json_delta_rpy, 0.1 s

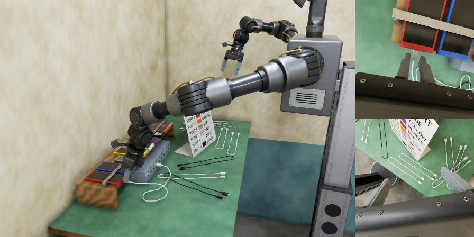R 485 -395 424, 21 31 -93, 82 -57 0, 110. L 660 455 121, 31 4 -95, 13 -99 0, 20. Base. Camera 50 1326 732, 39 -86 -33, -91 -41 0

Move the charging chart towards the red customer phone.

{"left": {"position": {"x": -3.8, "y": -9.9, "z": 16.5}, "rotation": {"roll": -0.6, "pitch": -0.4, "yaw": -1.5}}}
